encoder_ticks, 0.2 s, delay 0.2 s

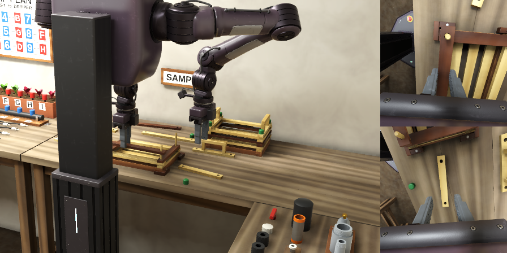R joints 98 60 -135 135 -58 -24 -106, 266 -230 933, 0 0 -100, 99 -13 0, 41. L joints 78 10 -122 121 -66 -28 109, 212 39 887, 0 1 -100, 100 1 0, 21. Torso joints 850. Base. Camera -1244 -744 1535, 89 33 -33, 36 -93 4
3160,2735,509,3587,1388,1780,845,41,2932,2161,656,3425,1295,1734,3293,21,850,0,0,2048

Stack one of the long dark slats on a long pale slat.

3158,2735,508,3586,1389,1779,844,41,2910,2155,623,3390,1339,1707,3258,38,850,0,0,2048
